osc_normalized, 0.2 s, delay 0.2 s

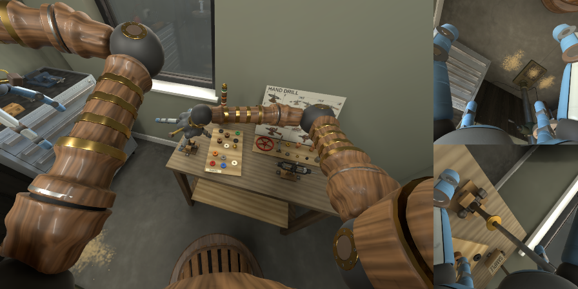R 704 99 155, 52 34 -78, 85 -29 44, 195, tips 0 -109 180, 145 0 158, 0 108 180, -140 0 163. L 490 532 427, 5 1 -100, -56 -83 -4, 195, tips 0 110 179, 110 0 179, 0 -110 179, -110 0 179. Camera 113 -7 761, 61 -7 -79, -10 -99 0

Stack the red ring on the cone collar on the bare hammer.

[-0.047, -0.041, 0.012, -0.025, 0.032, 0.028, -0.79, 0.000, 0.045, 0.003, 0.000, 0.000, 0.000, 0.000, -0.058, 0.004, 0.000, 0.000, 0.000, 0.000, 0.000, 0.000, 0.000, 0.000, 0.000, -1.00, 0.000, 0.000, 0.000, 0.000, 0.000, 0.000, 0.000, 0.000, 0.000, 0.000, 0.000, 0.000]
